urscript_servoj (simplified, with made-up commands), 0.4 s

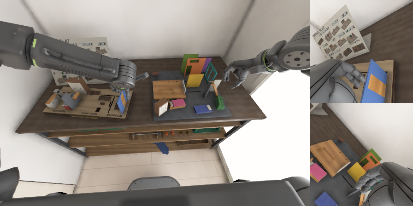R joints 134 85 -118 128 82 -69 35, 443 -311 293, 0 0 -100, 98 17 0, 29, tips 13 19 105, 20 60 105, 6 60 105, -8 34 56, -18 33 50. L joints 119 24 -126 115 72 -78 126, 502 117 191, 0 0 -100, -82 -58 0, 47, tips 12 -9 104, 20 -69 105, 5 -69 105, -8 -34 55, -18 -33 50. Torso joints 706. Base. Camera 128 -5 589, 61 -3 -79, -6 -100 0
right: servoj([2.3351, 1.4751, -2.0600, 2.2277, 1.4297, -1.2078, 0.6147])
right: rq_move(163)
right: set_thumb([0.013, 0.019, 0.105])
right: set_index([0.020, 0.060, 0.105])
right: set_middle([0.006, 0.060, 0.105])
right: set_ring([-0.008, 0.034, 0.056])
right: set_little([-0.018, 0.033, 0.050])
left: servoj([2.0706, 0.4231, -2.2029, 2.0109, 1.2525, -1.3650, 2.2053])
left: rq_move(105)
left: set_thumb([0.012, -0.009, 0.104])
left: set_index([0.020, -0.069, 0.105])
left: set_middle([0.005, -0.069, 0.105])
left: set_ring([-0.008, -0.034, 0.055])
left: set_little([-0.018, -0.033, 0.050])
set_torso([0.706])
set_base([0.000, 0.000, 0.0000])

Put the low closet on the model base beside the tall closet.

right: servoj([2.3354, 1.4740, -2.0595, 2.2280, 1.4305, -1.2075, 0.6160])
right: set_little([-0.017, 0.033, 0.050])
left: servoj([2.1722, -0.0136, -2.2145, 1.9027, 1.6380, -1.3652, 2.5664])
left: rq_move(104)
left: set_thumb([0.013, -0.009, 0.104])
left: set_ring([-0.009, -0.034, 0.055])
left: set_little([-0.018, -0.033, 0.049])
set_base([0.000, 0.000, 0.0001])
